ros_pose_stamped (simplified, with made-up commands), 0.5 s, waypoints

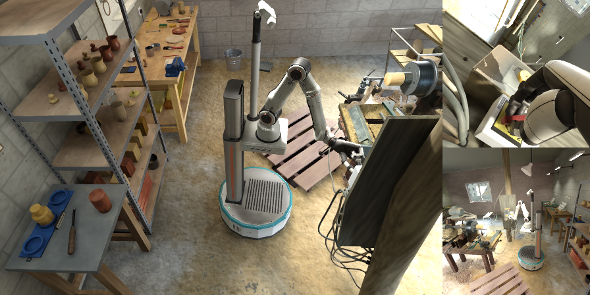R 537 -335 242, 15 -99 -2, 99 15 -6, 9, tips 14 49 177, 32 73 175, 9 85 179, -14 58 86, -30 58 77. Base. Camera 85 -1329 1387, -18 67 -72, 98 20 -5
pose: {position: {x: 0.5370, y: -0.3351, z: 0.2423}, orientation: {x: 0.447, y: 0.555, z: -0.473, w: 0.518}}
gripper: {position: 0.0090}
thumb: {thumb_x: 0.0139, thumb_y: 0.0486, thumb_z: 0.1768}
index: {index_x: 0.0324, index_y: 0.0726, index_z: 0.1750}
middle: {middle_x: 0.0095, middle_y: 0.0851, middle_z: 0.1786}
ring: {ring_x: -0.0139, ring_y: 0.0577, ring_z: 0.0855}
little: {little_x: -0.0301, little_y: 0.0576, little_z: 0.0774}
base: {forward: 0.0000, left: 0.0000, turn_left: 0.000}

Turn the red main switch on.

pose: {position: {x: 0.5457, y: -0.3345, z: 0.2439}, orientation: {x: 0.539, y: 0.460, z: -0.366, w: 0.603}}
gripper: {position: 0.0000}
thumb: {thumb_x: 0.0290, thumb_y: 0.0816, thumb_z: 0.1648}
index: {index_x: 0.0318, index_y: 0.0695, index_z: 0.1736}
middle: {middle_x: 0.0076, middle_y: 0.0679, middle_z: 0.1706}
ring: {ring_x: -0.0148, ring_y: 0.0591, ring_z: 0.0799}
little: {little_x: -0.0303, little_y: 0.0591, little_z: 0.0730}
base: {forward: -0.0001, left: 0.0000, turn_left: -0.001}
